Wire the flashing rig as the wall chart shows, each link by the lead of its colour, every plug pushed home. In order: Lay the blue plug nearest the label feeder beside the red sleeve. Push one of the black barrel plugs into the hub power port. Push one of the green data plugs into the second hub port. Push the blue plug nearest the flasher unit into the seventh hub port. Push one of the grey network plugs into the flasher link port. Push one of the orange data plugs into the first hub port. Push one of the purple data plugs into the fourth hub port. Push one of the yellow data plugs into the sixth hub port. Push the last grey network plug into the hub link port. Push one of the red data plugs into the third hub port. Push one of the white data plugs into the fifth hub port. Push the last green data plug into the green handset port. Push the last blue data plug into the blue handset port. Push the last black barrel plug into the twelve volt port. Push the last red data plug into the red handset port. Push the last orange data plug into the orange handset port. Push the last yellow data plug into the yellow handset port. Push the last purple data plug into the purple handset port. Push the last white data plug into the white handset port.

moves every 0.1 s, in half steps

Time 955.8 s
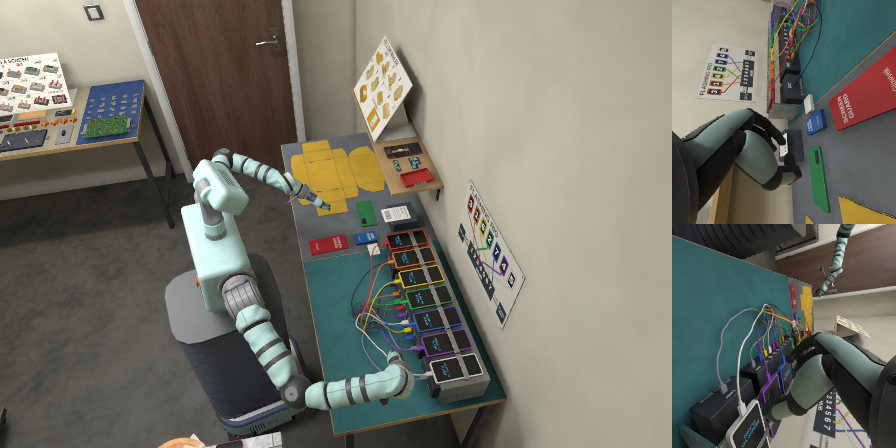C548 R538855417550584519460503592025t513513591i513566592m505537562e459835389 L474874606549581533427517566007t515475590i515446591m506463562e369829633

hold
hold
hold
hold
hold
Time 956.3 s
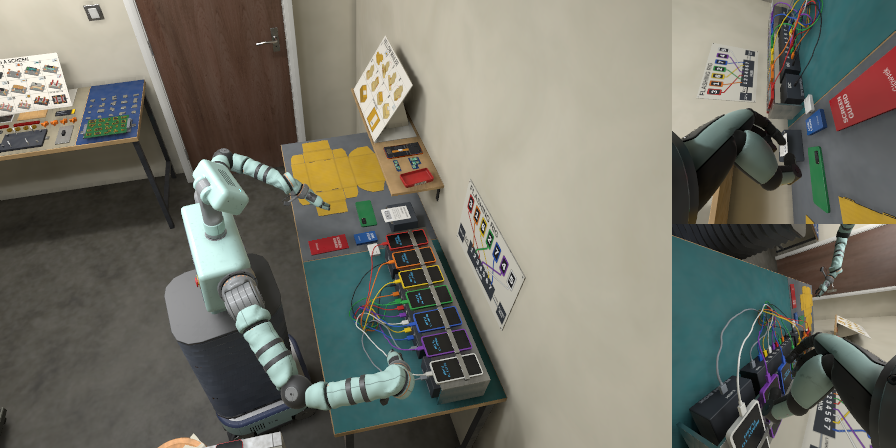C548 R538855417550585519460503592025t513513591i513566592m505537562e459834389 L474874606549581533427517566007t515475590i515446591m506463562e369829633

done
